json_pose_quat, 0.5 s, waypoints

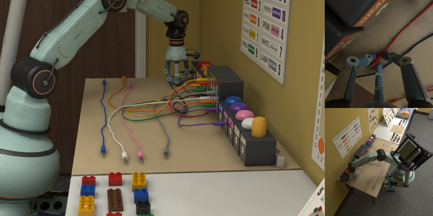R 587 166 755, 4 -1 -100, -100 -4 -4, 18, tips 0 -16 147, 15 9 147, -15 9 146. Base. Camera -371 -1710 1292, 41 86 -29, 90 -43 1
{"arm": {"position": [0.587, 0.166, 0.755], "rotation": [0.010, -0.721, 0.692, -0.018], "gripper": 0.018, "thumb": [0.000, -0.016, 0.147], "index": [0.015, 0.009, 0.147], "middle": [-0.015, 0.009, 0.146]}, "base": [0.000, 0.000, 0.000]}

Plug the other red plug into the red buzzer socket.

{"arm": {"position": [0.587, 0.166, 0.751], "rotation": [0.009, -0.721, 0.692, -0.019], "gripper": 0.023, "thumb": [0.000, 0.015, 0.126], "index": [-0.019, -0.012, 0.117], "middle": [0.017, -0.011, 0.121]}}
